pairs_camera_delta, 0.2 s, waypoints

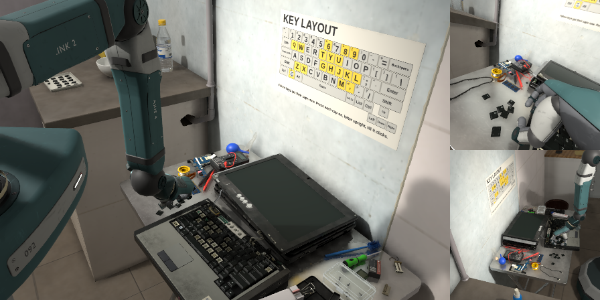R -140 146 1025, -25 63 74, 78 -32 54, 14, tips 17 27 106, 17 68 107, 7 43 74. Base. Camera 695, 0 -86 -51

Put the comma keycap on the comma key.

position x=-20 y=-24 z=+41 rotation rx=+4.5 ry=-1.5 rz=+1.5 grip=-1 thumb thumb_x=+0 thumb_y=+0 thumb_z=+0 index index_x=+0 index_y=+0 index_z=+1 middle middle_x=+0 middle_y=+0 middle_z=+0 | base forward=+0 left=+0 turn_left=+0.0
